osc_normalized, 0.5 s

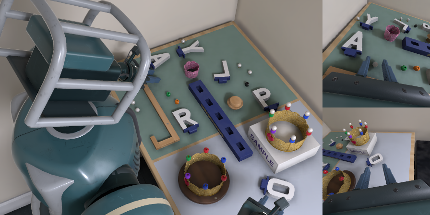R 438 -218 143, 71 38 -59, 46 -89 -1, 36. L 386 423 24, 78 8 -62, 10 -100 0, 34. Base. Camera -2 -488 1145, 25 55 -80, 90 -43 -1

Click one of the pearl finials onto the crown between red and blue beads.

[0.000, 0.000, 0.000, 0.000, 0.000, 0.000, 0.34, 0.000, 0.000, -0.037, 0.000, 0.000, 0.000, 0.99, 0.000, 0.000, 0.000]
